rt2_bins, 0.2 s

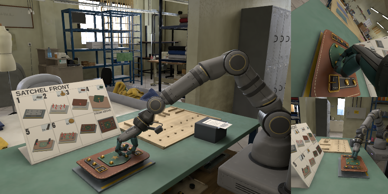R 417 415 44, 4 7 -100, 49 87 8, 0, tips 15 33 89, 16 48 91, 6 37 62. Base. Camera -171 876 450, 70 -67 -24, -69 -72 -1

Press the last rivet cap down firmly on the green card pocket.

0 128 128 130 128 128 128 224 128 122 129 127 134 128 128 128 128 128 128 128
